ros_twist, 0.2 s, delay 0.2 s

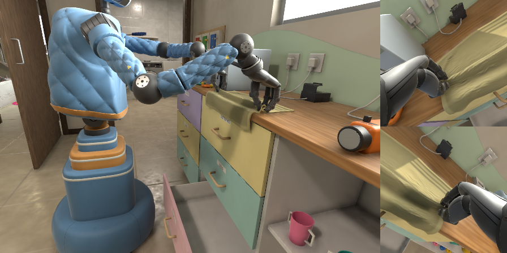R 607 -533 858, 3 -1 -100, 100 0 3, 0, tips 19 40 121, 24 57 125, 6 56 125, -13 50 121. L 612 -163 858, 3 -8 -100, -100 1 -3, 0, tips 18 -40 121, 24 -57 125, 6 -57 125, -13 -50 121. Camera 172 -1127 1021, 28 90 -33, 96 -28 3

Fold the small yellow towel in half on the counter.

right_twist: {linear: {x: -0.074, y: 0.007, z: 0.236}, angular: {x: -0.02, y: -0.07, z: -0.04}}
right_gripper: {position: 0.000}
right_thumb: {thumb_x: 0.000, thumb_y: 0.007, thumb_z: -0.007}
right_index: {index_x: 0.000, index_y: -0.003, index_z: -0.007}
right_middle: {middle_x: 0.000, middle_y: 0.000, middle_z: 0.000}
right_ring: {ring_x: 0.000, ring_y: -0.008, ring_z: 0.000}
left_twist: {linear: {x: -0.090, y: 0.003, z: 0.230}, angular: {x: 0.04, y: -0.08, z: -0.31}}
left_gripper: {position: 0.000}
left_thumb: {thumb_x: 0.000, thumb_y: 0.000, thumb_z: 0.000}
left_index: {index_x: 0.000, index_y: 0.000, index_z: 0.000}
left_middle: {middle_x: 0.000, middle_y: 0.000, middle_z: 0.000}
left_ring: {ring_x: 0.000, ring_y: 0.000, ring_z: 0.000}
